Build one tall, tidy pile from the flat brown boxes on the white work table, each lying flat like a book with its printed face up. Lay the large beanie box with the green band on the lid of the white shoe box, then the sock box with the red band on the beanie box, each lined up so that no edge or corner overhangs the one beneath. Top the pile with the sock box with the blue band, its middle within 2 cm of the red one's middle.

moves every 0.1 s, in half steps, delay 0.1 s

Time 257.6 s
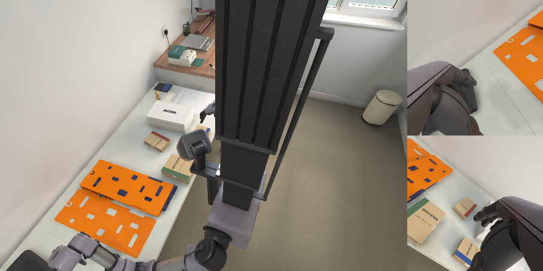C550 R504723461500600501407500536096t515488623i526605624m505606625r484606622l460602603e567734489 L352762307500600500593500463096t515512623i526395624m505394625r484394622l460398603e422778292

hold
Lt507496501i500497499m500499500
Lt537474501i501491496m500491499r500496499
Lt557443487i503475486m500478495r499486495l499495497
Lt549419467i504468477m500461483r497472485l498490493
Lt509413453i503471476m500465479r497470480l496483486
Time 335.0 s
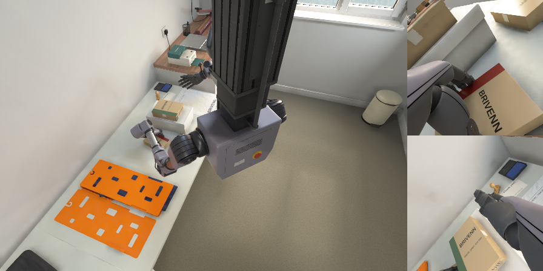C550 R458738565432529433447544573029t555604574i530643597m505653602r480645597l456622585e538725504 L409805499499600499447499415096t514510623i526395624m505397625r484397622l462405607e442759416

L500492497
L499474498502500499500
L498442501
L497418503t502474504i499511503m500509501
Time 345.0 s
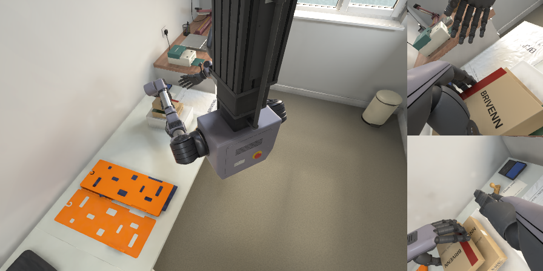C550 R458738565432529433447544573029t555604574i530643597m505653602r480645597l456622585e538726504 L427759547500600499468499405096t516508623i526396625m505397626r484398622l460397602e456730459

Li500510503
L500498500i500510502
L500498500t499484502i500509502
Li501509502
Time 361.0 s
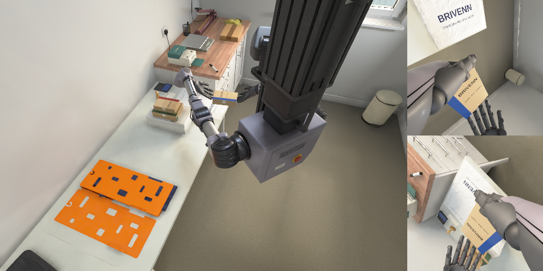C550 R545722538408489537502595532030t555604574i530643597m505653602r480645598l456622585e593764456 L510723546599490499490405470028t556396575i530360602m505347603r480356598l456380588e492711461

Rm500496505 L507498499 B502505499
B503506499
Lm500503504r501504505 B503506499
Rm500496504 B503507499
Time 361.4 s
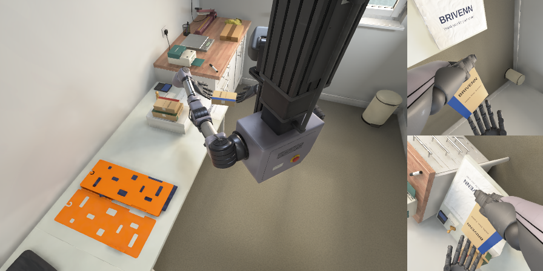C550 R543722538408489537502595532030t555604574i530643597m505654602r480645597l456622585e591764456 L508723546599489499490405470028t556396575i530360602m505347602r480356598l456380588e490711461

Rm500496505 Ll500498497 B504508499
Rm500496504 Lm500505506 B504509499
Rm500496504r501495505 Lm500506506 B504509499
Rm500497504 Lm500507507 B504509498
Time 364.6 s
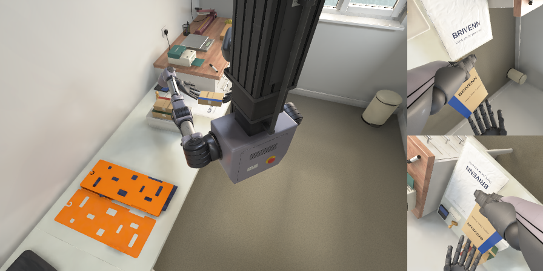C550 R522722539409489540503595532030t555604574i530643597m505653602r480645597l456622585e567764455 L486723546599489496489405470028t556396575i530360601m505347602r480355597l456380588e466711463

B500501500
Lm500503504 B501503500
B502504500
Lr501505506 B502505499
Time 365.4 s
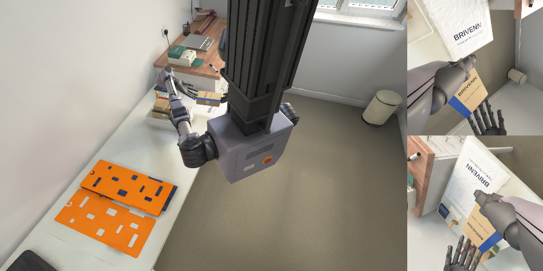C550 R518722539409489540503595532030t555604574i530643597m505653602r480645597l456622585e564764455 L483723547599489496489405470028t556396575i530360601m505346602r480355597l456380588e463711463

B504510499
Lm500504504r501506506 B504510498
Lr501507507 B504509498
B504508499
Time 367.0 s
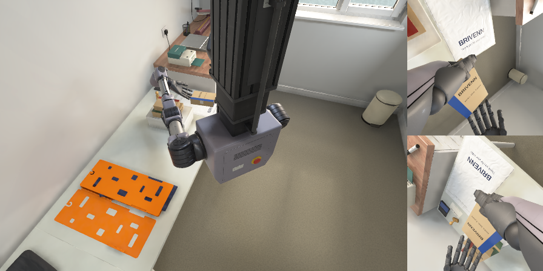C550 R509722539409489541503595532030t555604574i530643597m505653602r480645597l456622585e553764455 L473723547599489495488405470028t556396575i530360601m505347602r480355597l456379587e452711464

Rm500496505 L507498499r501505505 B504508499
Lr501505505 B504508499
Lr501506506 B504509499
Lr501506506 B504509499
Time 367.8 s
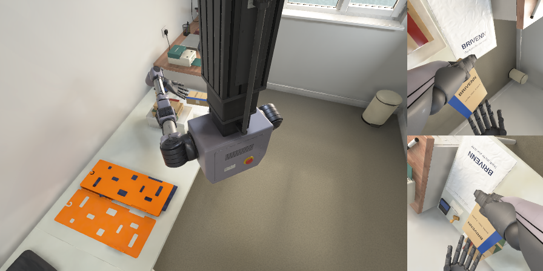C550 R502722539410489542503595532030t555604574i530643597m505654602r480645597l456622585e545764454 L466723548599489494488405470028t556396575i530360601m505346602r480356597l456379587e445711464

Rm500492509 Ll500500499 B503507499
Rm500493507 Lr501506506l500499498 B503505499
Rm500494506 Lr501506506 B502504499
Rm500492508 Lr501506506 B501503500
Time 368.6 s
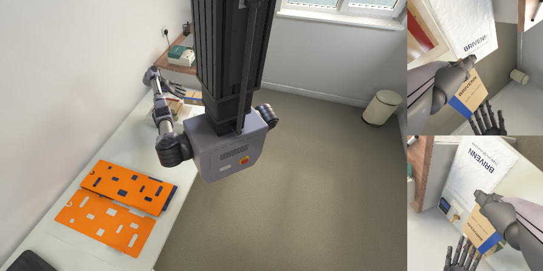C550 R498722539410489542504595532029t555604574i530643597m505652605r480643599l456622585e541764454 L463723548599490494488405470028t556396575i530360601m505346602r480355597l456380588e440711465

Rm500498500r500499502 B502505499
Rm500498500r500499502 B502506499
Rm500494504r500498502 B503506499
Rm500496502 Lm500502503 B504507499
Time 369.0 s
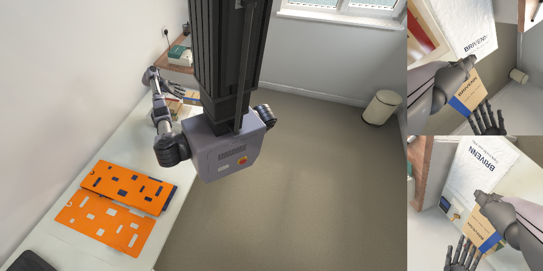C550 R496722539410489542503595532030t555604574i530643597m505654600r480646596l456622585e539764454 L461723548599489494488405470028t556396575i530360601m505347602r480356598l456380588e439711465

Rm500499500 B504508499
Rm500501499r500497504 B504509499
Rm500502499r500498502 Lm500503504 B504510498
Rm500497505r500496504 B504510498
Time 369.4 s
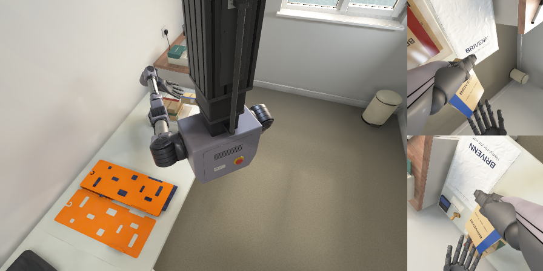C550 R493722539410489542503595532030t555604574i530643597m505654599r480646596l456622585e536764455 L458723548599489493488405470028t556396575i530360601m505347602r480356598l456380588e435711465

Rr500496504 B504509499
Rr500497503 Lm500502502 B504508499
Rm500501499r500496504 Lm500498498 B504508499
Rm500503498r500497502 Lm500497497 B503507499
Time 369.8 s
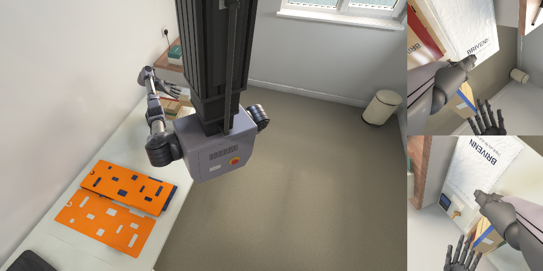C550 R489722540410489542503595532028t555604574i530643597m505651604r480646597l456622585e532764454 L454723549599489493487405470027t556396575i530360601m505349605r480355596l456380588e431711466

Rr500496503 Lr501507508 B503505499
Rr500498501 B502504499
Rm500500499r500498501 Lm500499498 B501503500
Rm500501498r500499499 Lr501508509
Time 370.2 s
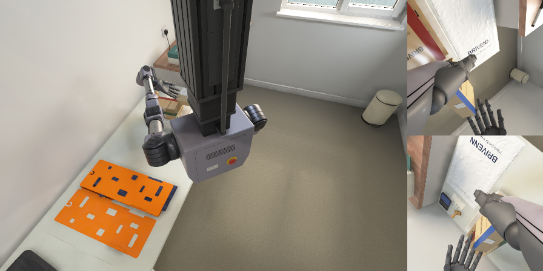C550 R487722540410489543503595532030t555604574i530643597m505654602r480646597l456622585e529764454 L452723549599489492487405470028t556396575i530360601m505346602r480354596l456380588e428711466

Rm500500499r500499499 Lm500500499r501508510 B501501500
Rr500499498 Lm500501501
Rm500499501r500496504 Lr501508508 B501503499
Rr501495506 Lr501503502 B502505499
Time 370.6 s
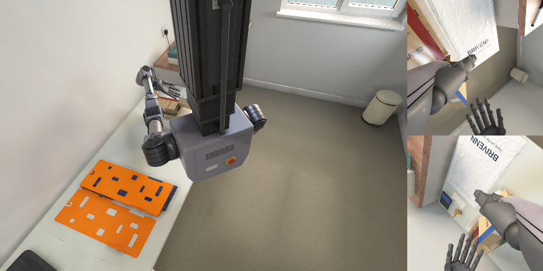C550 R486722540410487542502594533030t555604574i530643597m505654601r480647592l456622585e528764454 L452723549599488492486405471028t556396575i530360601m505347602r480360604l456380588e428711466

Rr500497505 Lr500497497 B503506499
Lr499494493 B503507499
Rr500499503 Lr499494494 B504508499
Rr500500501 B504509499
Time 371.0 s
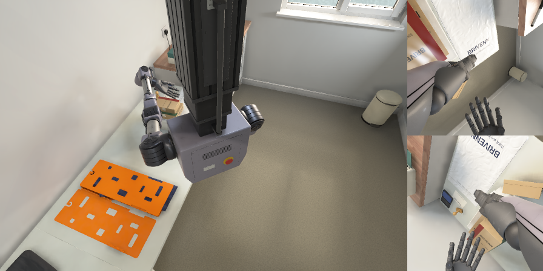C550 R483721540411486543501594533030t555604574i530643597m505653602r480644598l456622585e526764454 L450723549599487492485406471028t556396575i530360601m505347602r480358601l456380588e425711466

Rr500501500 B504509499
Rr500501499 B504509499
B504509499
B504508499
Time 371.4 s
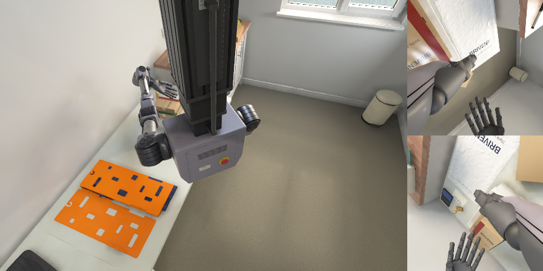C550 R479721540411486543501594533030t555604574i530643597m505653602r480645598l456622585e522764454 L446723549599486492485405471028t556396575i530360601m505347602r480355598l456380588e421711467

B504508498
B504508498
B503507499
B502505500
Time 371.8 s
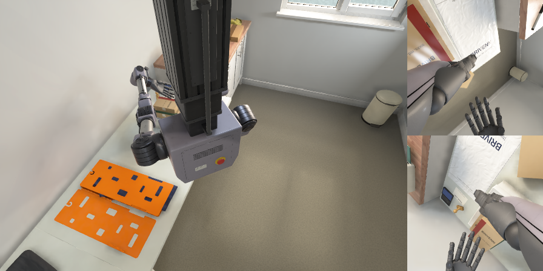C550 R476721541411486544501594533030t555604574i530643597m505653602r480645598l456622585e518764454 L442723550599487491484405471028t556396575i530360601m505347602r480355598l456380588e417711467

B502504500
B502503499
hold
B502505499
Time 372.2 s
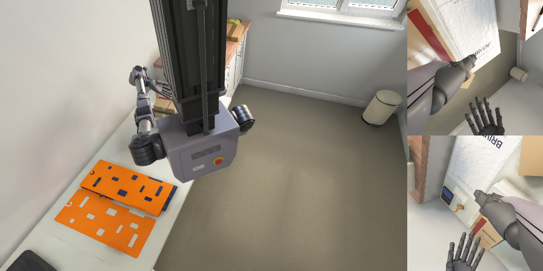C550 R474721541411486544501594533030t555604574i530643597m505653602r480645598l456622585e516764454 L441723550599487491484405471028t556396575i530360601m505347602r480355598l456380588e415711468

B507517498
B514531496
B521543494
B523549493
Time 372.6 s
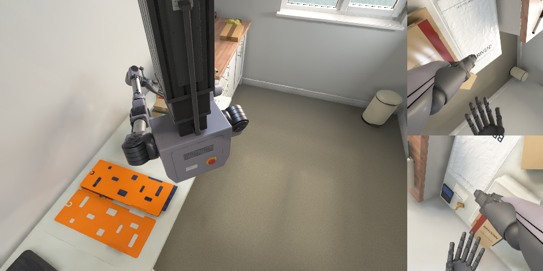C550 R466721541411486544502594533030t555604574i530643597m505653602r480645598l456622585e509764454 L432723551599486490484405471028t556396575i530360601m505347602r480355598l456380588e408711468

B523550493
B521544494
B516532495
B509518497
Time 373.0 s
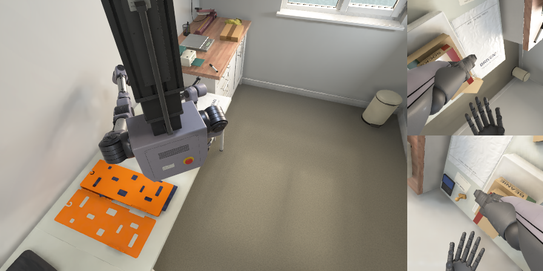C550 R445721543412486546502594533030t555604574i530643597m505653602r480645598l456622585e487764455 L412723553598487488484405472028t556396575i530360601m505347602r480355598l456380588e387711471

hold
hold
hold
hold
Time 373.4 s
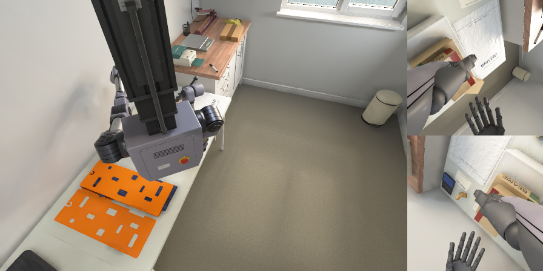C550 R443721543413486547503594533030t555604574i530643597m505653602r480645598l456622585e482764455 L410723554598486488483405472028t556396575i530360601m505347602r480355598l456380588e382711472

hold
hold
hold
B500497499
B499492497
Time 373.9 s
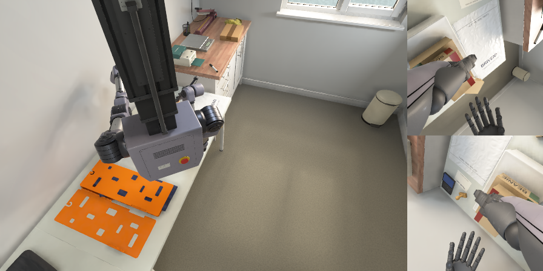C550 R443721543413486547503594533030t555604574i530643597m505653602r480645598l456622585e482764455 L410723554598487488484405472028t556396575i530360601m505347602r480355598l456380588e382711472

B499487495
B499481493
B498475491
B497469489
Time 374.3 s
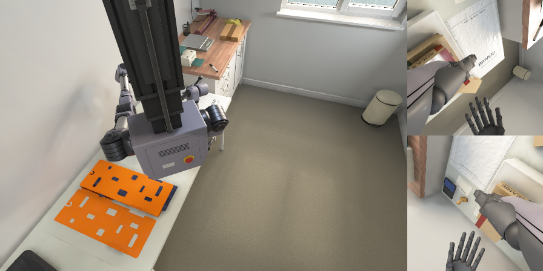C550 R452721545413486548503594533030t555604574i530643597m505653602r480645598l456622585e488764456 L419723556598487486483405472028t556396575i530360601m505347602r480355598l456380588e388711475

B497465487
B497459485
B496455483
B495450482
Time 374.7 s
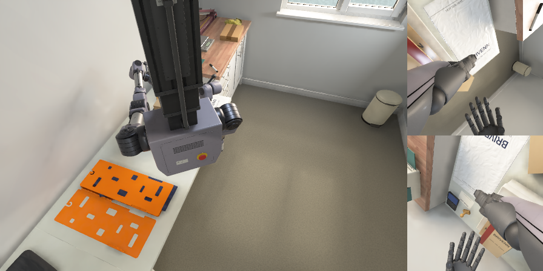C550 R474721550415486552504594533030t555604574i530643597m505653602r480645598l456622585e505764459 L442723562597487482482405473028t556396575i530360601m505347602r480355598l456380588e406711481

B495447480
B495441478
B494439478
B494437477
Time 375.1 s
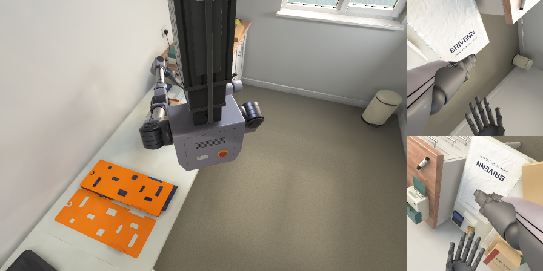C550 R507721554419486557507594532030t555604574i530643597m505653602r480645598l456622585e531764462 L476723569596487476480405474028t556396575i530360601m505347602r480355598l456380588e434711490

B494434476
B493430474
B493429474
B493428473
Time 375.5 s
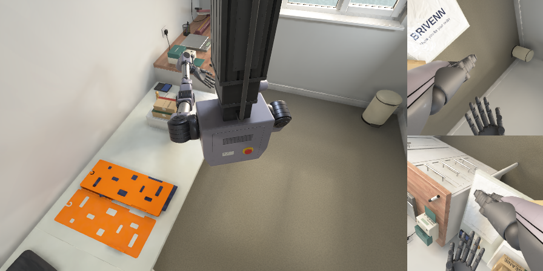C550 R547721557423486563509594532030t555604574i530643597m505653602r480645598l456622585e564764463 L517723574594486469478406476028t556396575i530360601m505347602r480355598l456380588e468711498

B493427473
B493427473
B492426473
B492427473
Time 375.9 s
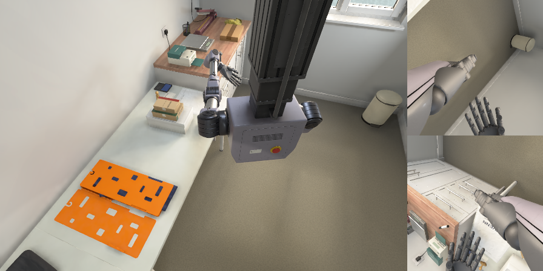C550 R590721556429486569511594531030t555604574i530643597m505653602r480645598l456622585e599764462 L562723575591487461476405477028t556396575i530360601m505347602r480355598l456380588e507711504

B493429474
B494429474
B494431475
B493434475
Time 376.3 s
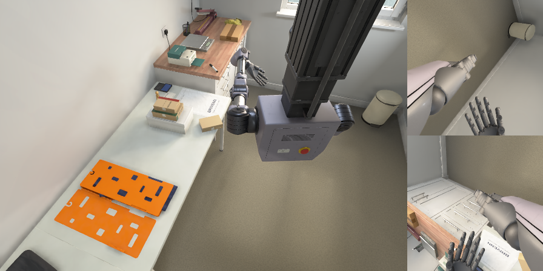C550 R633721553434486574514594530030t555604574i530643597m505653602r480645598l456622585e634764457 L605723574588487454475405479028t556396575i530360601m505347602r480355598l456380588e546711507

B494438477
B494441479
B495444480
B495449481
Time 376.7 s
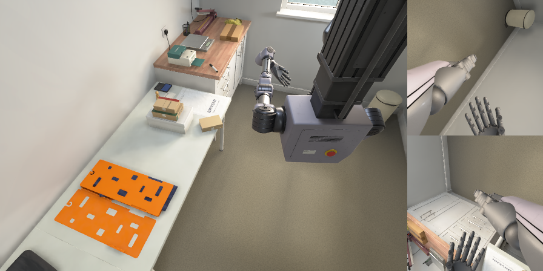C550 R669721546440486579516594529030t555604574i530643597m505653602r480645598l456622585e665764451 L644723569584486448473406481028t556396575i530360601m505347602r480355598l456380588e580711507

B496454482
B496458484
B497462486
B497467488
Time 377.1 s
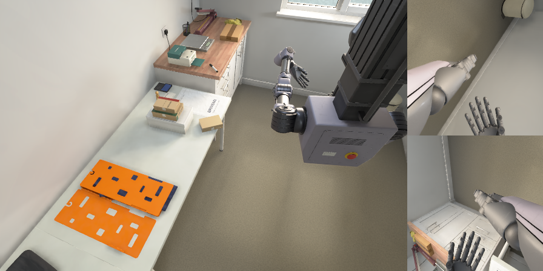C550 R696721540444486582518594528030t555604574i530643597m505653602r480645598l456622585e688764445 L672723564582486444472406483028t556396575i530360601m505347602r480355598l456380588e606711505

B498472490
B498478492
B499484494
B499489496
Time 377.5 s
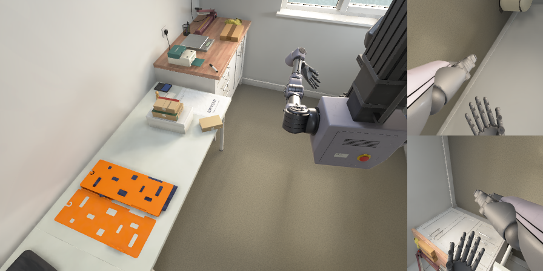C550 R711721536446486583518594527030t555604574i530643597m505653602r480645598l456622585e701764440 L687723561580486441472405483028t556396575i530360601m505347602r480355598l456380588e622711504

hold
hold
hold
hold
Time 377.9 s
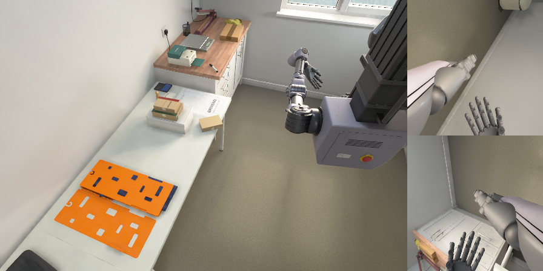C550 R713721535447486583518594527030t555604574i530643597m505653602r480645598l456622585e704764439 L689723560580487441472405484028t556396575i530360601m505347602r480355598l456380588e625711503

hold
R500502500 L500502500
R500508500e500508500 L500508500e500508500
R500520500e500520500 L500518500e500520500
